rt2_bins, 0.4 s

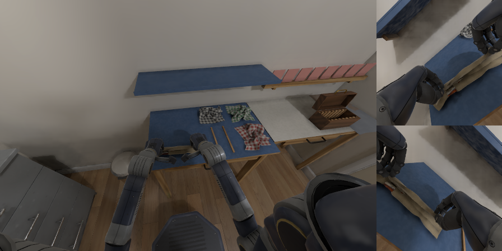R 472 -96 848, 24 5 -97, 96 14 24, 0, tips 15 43 122, 21 56 125, 4 55 124, -12 51 122, -27 53 109. L 467 80 854, 24 -5 -97, -96 13 -25, 0, tips 16 -43 123, 21 -56 125, 4 -54 124, -12 -51 121, -28 -53 109. Base. Head -9 49. Camera 110 -12 1443, 65 -10 -75, -15 -99 0

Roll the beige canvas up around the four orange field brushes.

0 119 128 122 128 117 128 255 128 128 128 128 128 128 128 128 128 128 128 128 128 128 128 120 128 121 128 119 128 255 128 128 128 128 128 128 128 128 128 128 128 128 128 128 128 128 128 128 128 128
